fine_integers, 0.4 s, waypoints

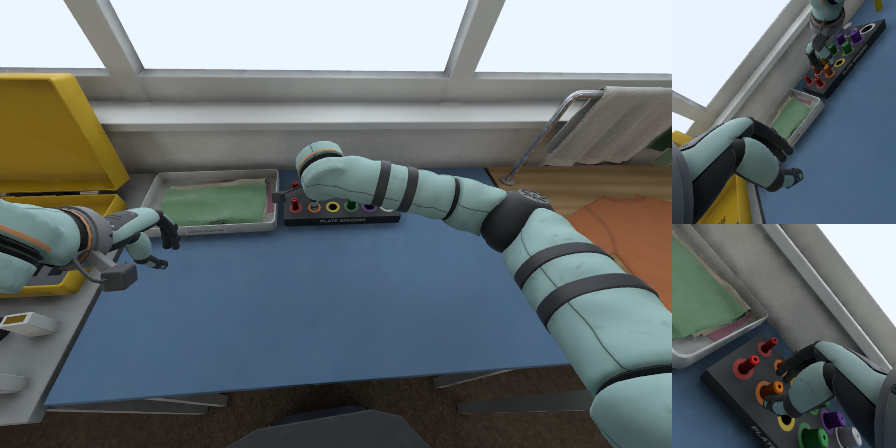R 614 -30 59, 5 0 -100, 100 0 5, 30, tips 13 18 105, 18 61 106, 3 61 106. L 441 207 148, 0 0 -100, -98 17 0, 20, tips 13 -23 105, 18 -55 105, 3 -56 105. Base. Head -8 38. Camera 209 -11 491, 60 -11 -79, -14 -99 4
61414,-2985,5878,21953,21992,552,2962,1276,1849,10485,1797,6072,10583,302,6070,10570,44094,20722,14769,20164,-24059,39,2017,1286,-2285,10453,1769,-5540,10513,338,-5583,10507,0,0,0,-1407,6628

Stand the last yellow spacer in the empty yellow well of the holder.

61588,-5268,9045,21957,21986,536,3180,1279,1704,10486,1739,6189,10581,303,6189,10569,44083,20761,14770,20172,-24067,22,2039,1274,-2238,10417,1772,-5540,10511,350,-5560,10538,-6,15,0,-1427,6641
